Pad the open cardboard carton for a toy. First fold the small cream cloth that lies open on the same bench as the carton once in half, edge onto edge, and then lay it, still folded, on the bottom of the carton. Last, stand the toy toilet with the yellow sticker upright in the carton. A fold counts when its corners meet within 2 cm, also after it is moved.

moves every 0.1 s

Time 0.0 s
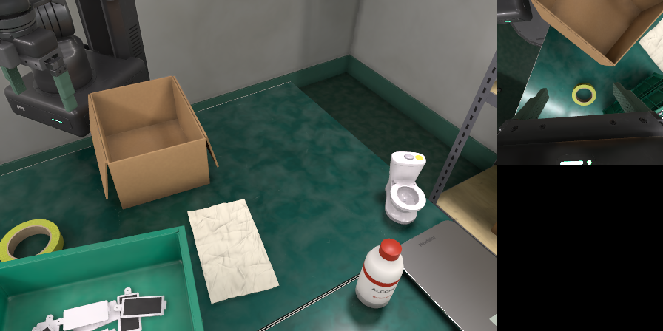C543 R413610403500600500590500456110e387506480

R499500501
R502500500500501500500
R507501499500502500491
R517503498500505500500
R527505496500509500480
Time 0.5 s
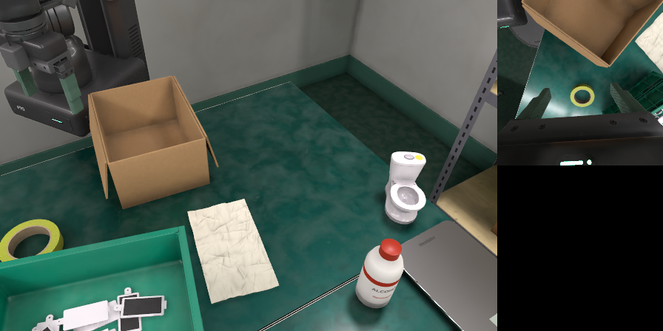C543 R418611403500600500587500451092e389506478

R537508494500512500500
R546510493500515500490
R551510492500517499500
R553510492500517499489
R552511492499517499500
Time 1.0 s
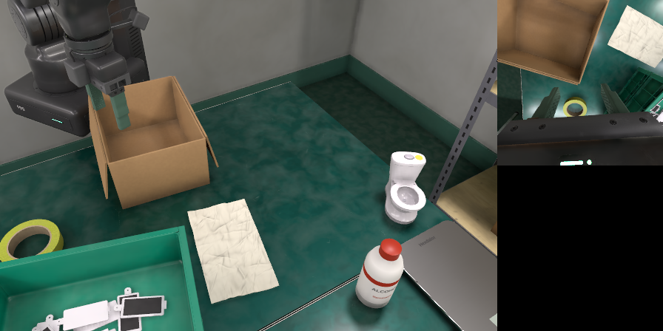C543 R445616398500600500569501427069e403511468

R552511492499517499490
R551513493500516499500
R549516493500516499492
R546520493500515500500
R542524493500513500491
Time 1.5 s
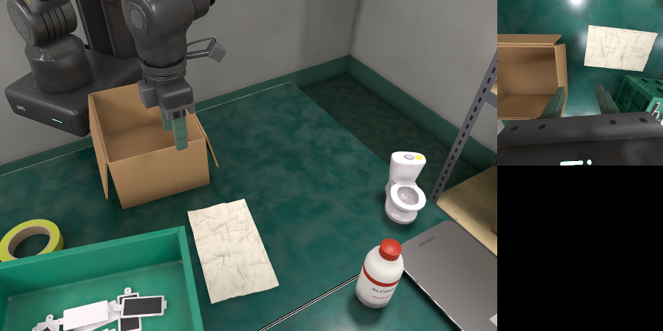C543 R472626394499600500544501410043e421520458

R536530494500512499500
R530535496499510499500
R523538497499508499500
R518540498500506499500
R511539498500504499500
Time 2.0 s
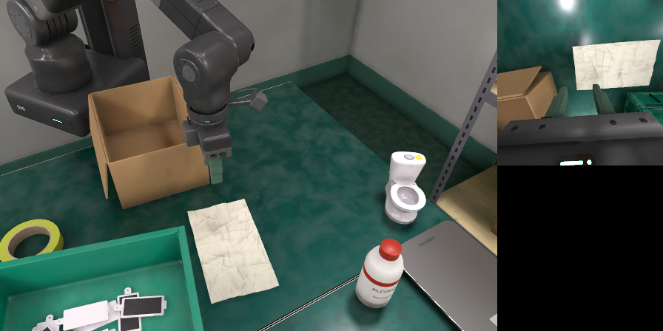C543 R486646391500600500529500404042e436533451

R505537499
R501528500
R500518500
R499509500
hold
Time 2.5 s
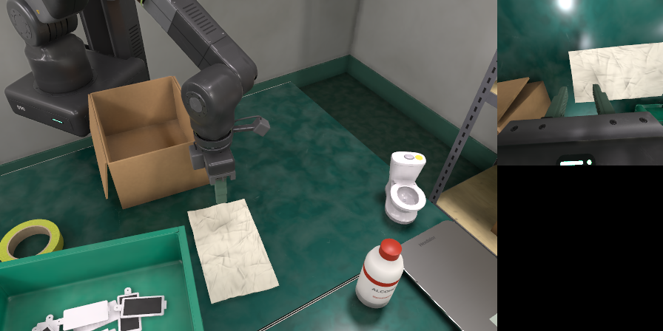C543 R487658391500600500528500404042e442540447

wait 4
R499499501
hold
hold
hold
R499504499
R499510499
R499518498
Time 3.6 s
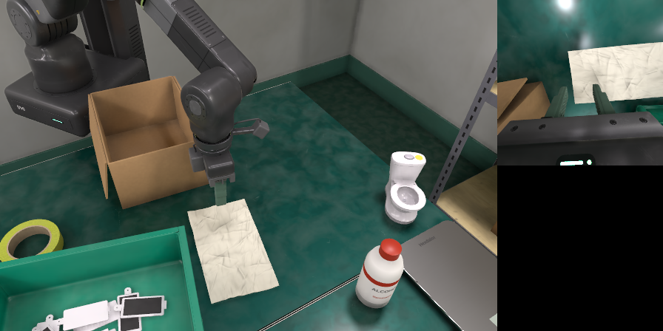C543 R487660391500600500528500404042e442541446

R499524496
R499524496
R499521497
R499515499
R499510500
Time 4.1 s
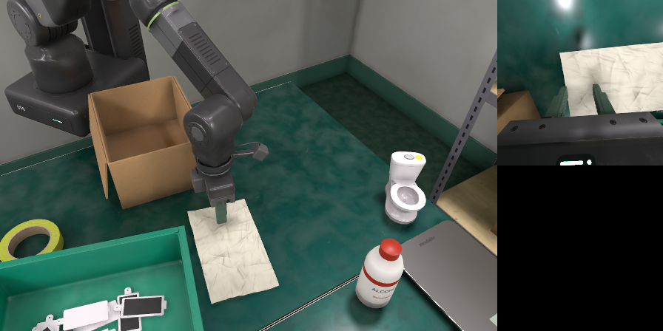C543 R487672389500600500528500404042e446548442

R499507500
R499506500
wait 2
R500502501500500500490
R500502501500500500490
R499502500500500500490
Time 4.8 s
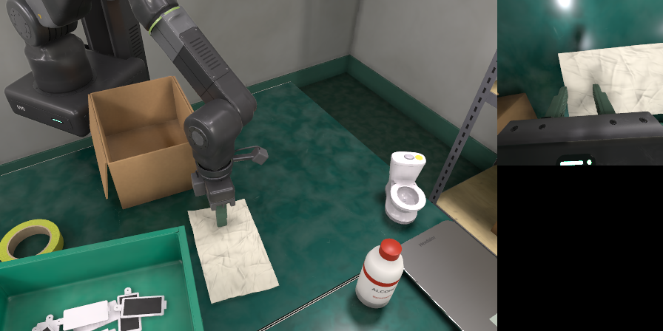C543 R487673389500600500528500404042e447549441

hold
R499502501500500500493
hold
hold
R499502501500500500492
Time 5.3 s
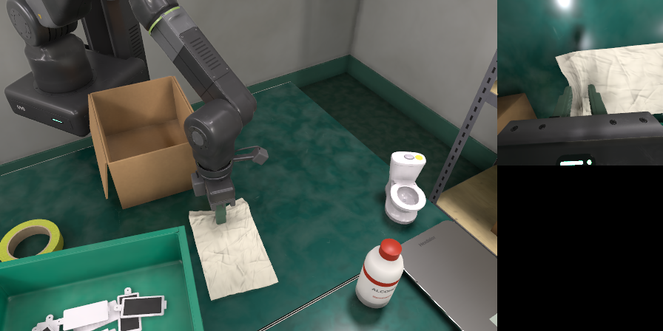C543 R487673389500600500528500404026e447549441

hold
R499502501500500500493
hold
R499502501500500500495
hold
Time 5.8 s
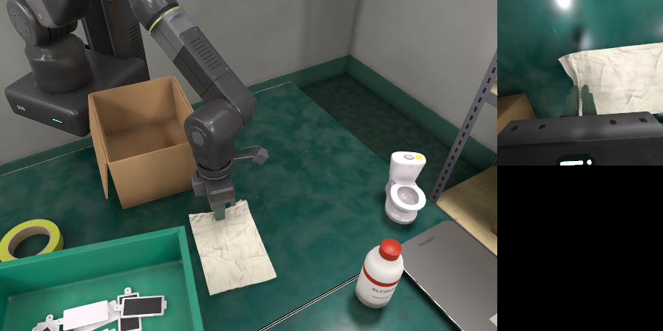C543 R487673389500600500528499404006e447549441

hold
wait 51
R499497502
R498490503
R498478505500500500495
R498468507
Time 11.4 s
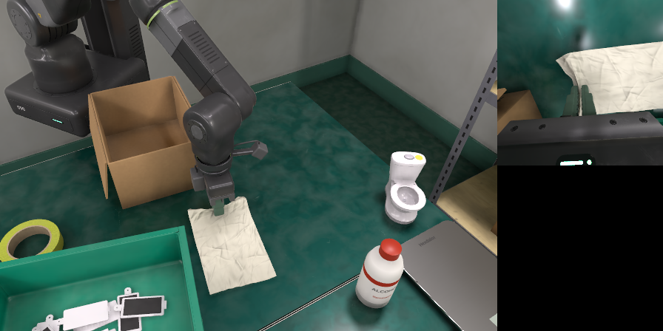C543 R486669390500600500528500404005e445546443

R499461509
R500457512
R502453513
R503451514
R503451514
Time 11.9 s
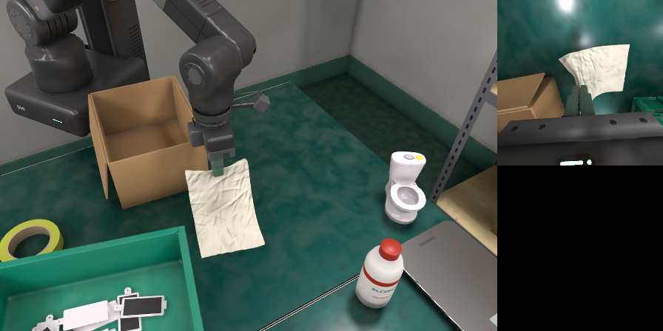C543 R487645396500600499528499404002e437533453

R502451514
R503452513
R504458509
R506487495
R508517481
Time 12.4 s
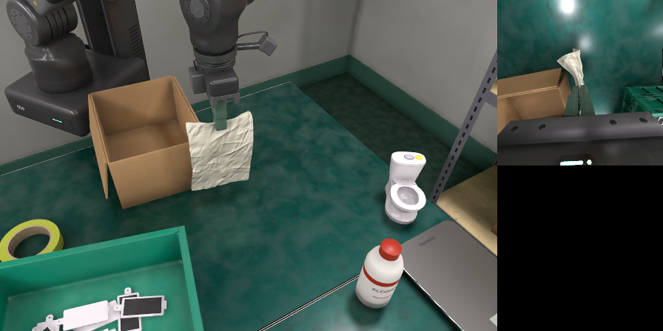C543 R490624400500600499529499404002e431525460

R508531473
R507530472
R507527472
R508524471
R509522470
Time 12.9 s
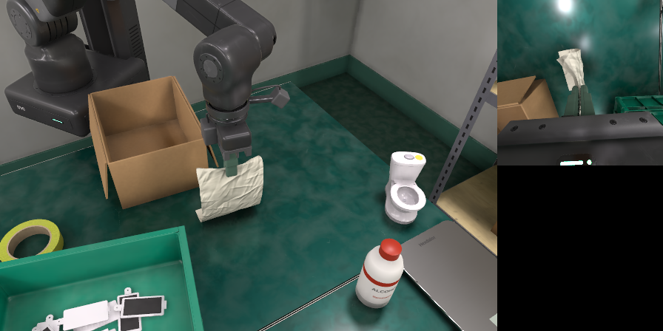C543 R495640385500600500528500404002e441539447

R509520469
R509519469
R509518470
R508517471
R507516473
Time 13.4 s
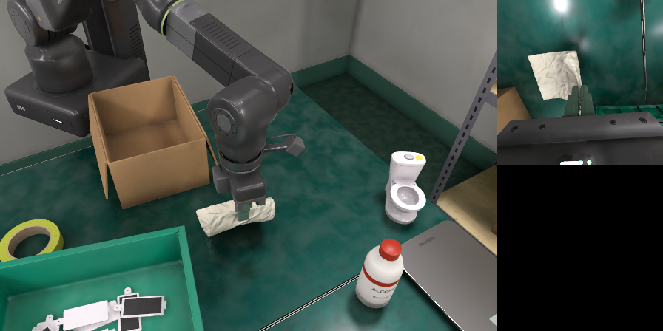C543 R500651368500600500528500404002e447556435

R505512480
R503507488
hold
R500500500
hold
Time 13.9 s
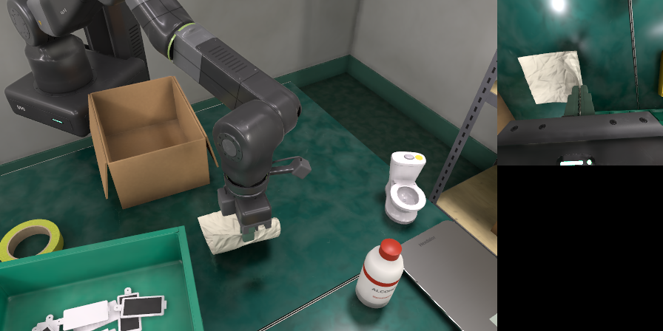C543 R501655361500600500528500404002e449563431

hold
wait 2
R497501505
R495503511
R493505520
R491507527
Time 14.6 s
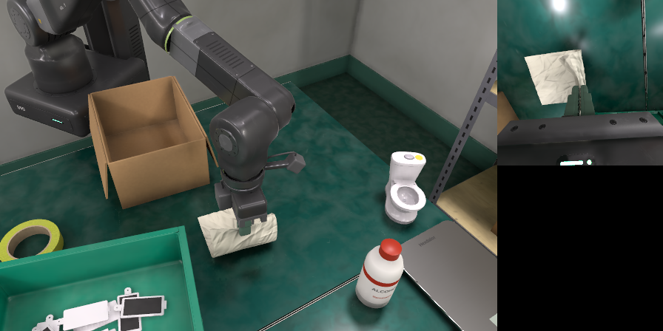C543 R499657368500600500529500404002e449559434

R489509530
R489510529500499500500
R490512525501498500500
R491514521501498500500
R493516517500497500500
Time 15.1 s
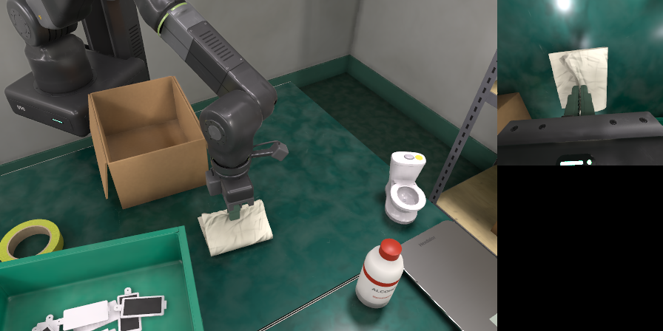C543 R494664381500600500531500405002e447551440

R495517514500497500500
R497516508500498500500
R498515503
R499513501
R499510501500500500510
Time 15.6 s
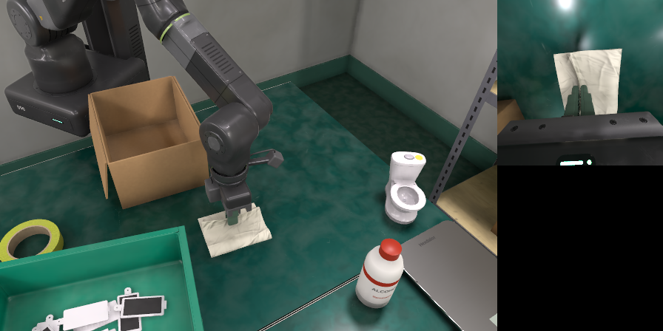C543 R494672384500600500533500406002e449553440

R499505501500500500507
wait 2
R500500500
hold
R499500501500500500509
R499500502
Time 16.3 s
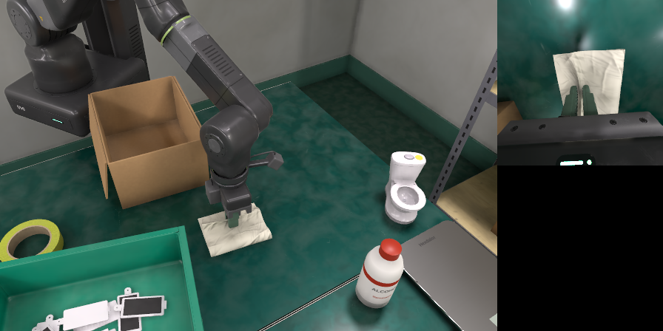C543 R494673384500600500533500406008e450554440

R498500504500500500518
R497500505
R497500505500500500509
R498500506
R498500506500500500509
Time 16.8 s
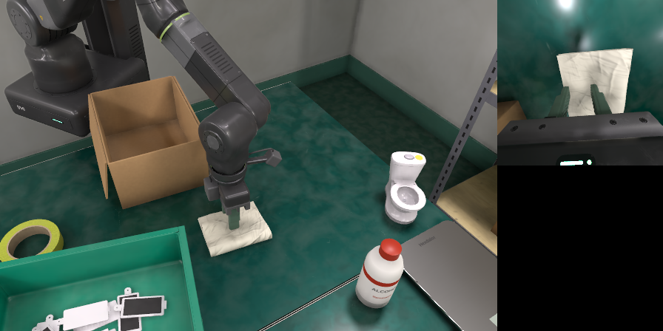C543 R493673386500600500533500406035e450553441

R497500506
R497500505
R498500505
R498500505
hold
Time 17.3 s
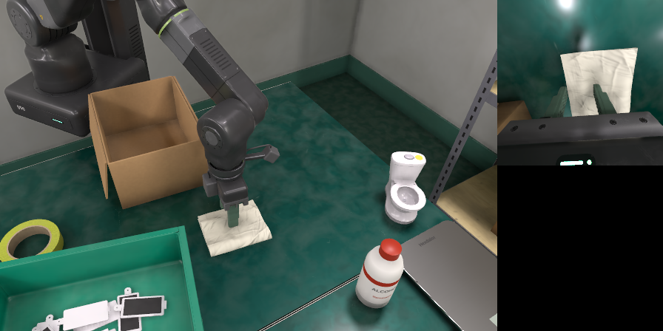C543 R492673389500600500533500406044e449551442

hold
R499500501
hold
R499499501
R499495501
R500490500
R501482496
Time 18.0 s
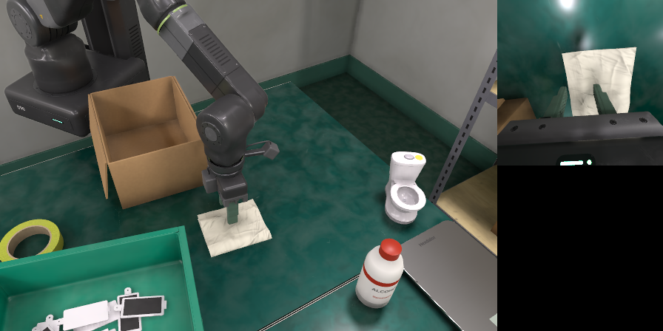C543 R492671389500600500533500406044e449550443

R503478491500500499493
R506483480
R510492471500500500486
R511497467
R510497470
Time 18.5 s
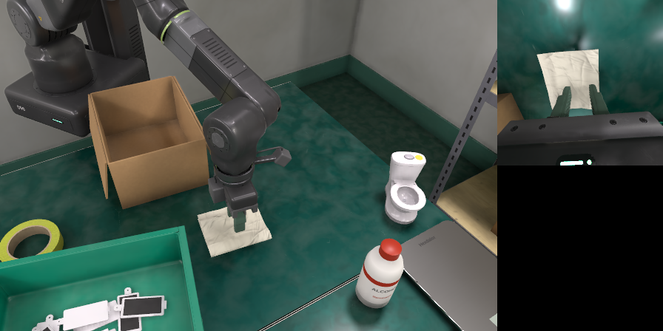C543 R496665377500600500533500406030e448554438

R507497478
R504498487
R502499495
hold
hold
hold
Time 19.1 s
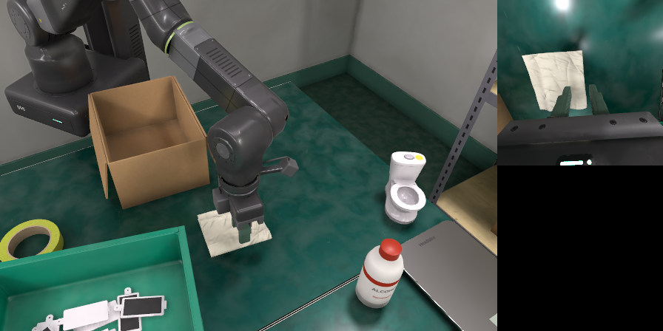C543 R498664371500600500533500406030e449559435

R499499500
R499502500
R500506499
R500510499
R500513499
R500513499
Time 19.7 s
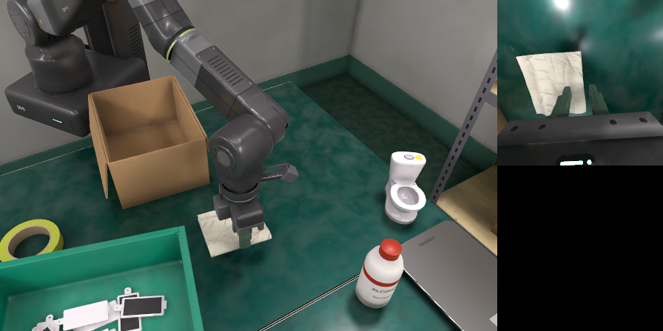C543 R499668370500600500533500406030e450562433

R500510500
R499509500
R499508500
R499506500
hold
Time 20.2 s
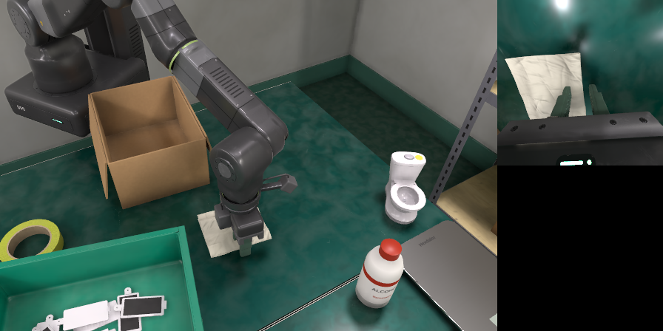C543 R499673370500600500533500406030e451565432

R499501501500500500493
hold
hold
hold
hold
hold
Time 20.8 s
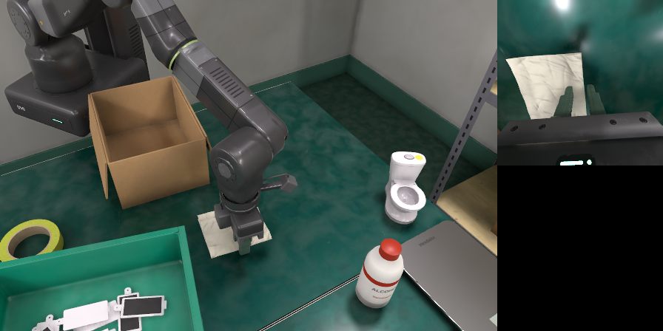C543 R499673370500600500533500406023e451565432

R500500500500500500494
R499500502
R499501503499500500491
R498501504499500500491
R498500504500500500504
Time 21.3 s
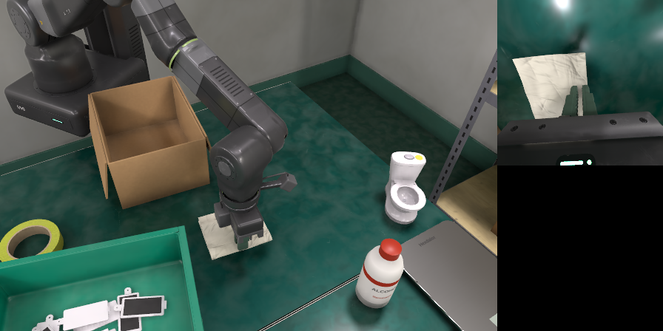C543 R498673370500600500533500406007e451564433

R498501505
R498500505500500500495
R498499504500500500495
R499498503500500500494
R499497503
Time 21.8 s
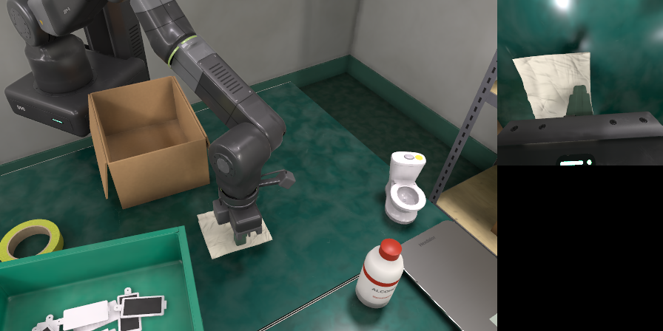C543 R498673372500600500533500406000e451563434

R498498504
hold
hold
hold
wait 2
R499495500
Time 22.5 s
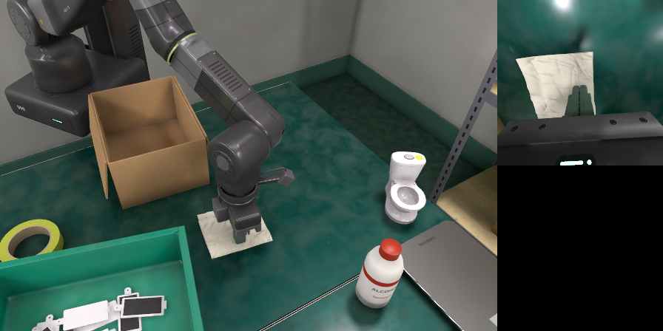C543 R498673373500600500533500406001e451562434

R500491499500500500529
R501489497
R501490495
R501497495
R501506497
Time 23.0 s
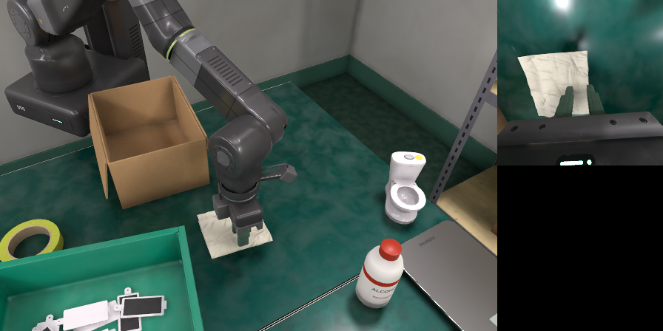C543 R498669371500600500533500406029e450561434

R500509499
R499508500
R499507501
R500505501
R500502501
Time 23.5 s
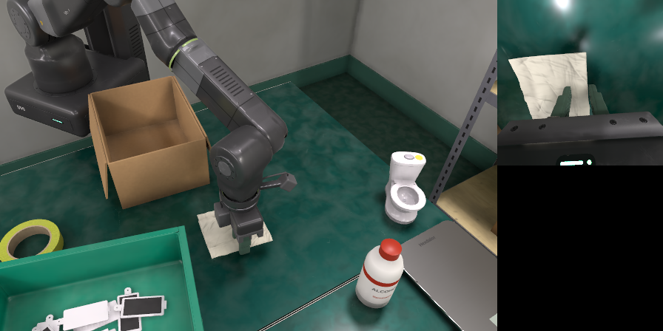C543 R498673371500600500533500406030e451564433

hold
R499501501500500499495
hold
R499501500500500500500
R500501500500500500504
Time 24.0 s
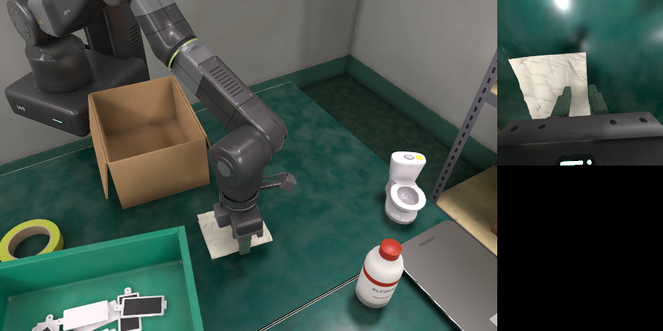C543 R498673370500600500533500406026e451564433

hold
hold
R499501500499500500494
hold
R500501499500500500495
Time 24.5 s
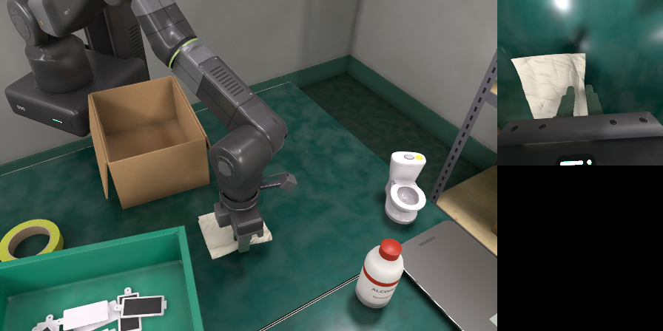C543 R499673370500600500533500406014e451564433

R500501497
R500501497500500500496
R500501497
R500501498500500500496
R500501497
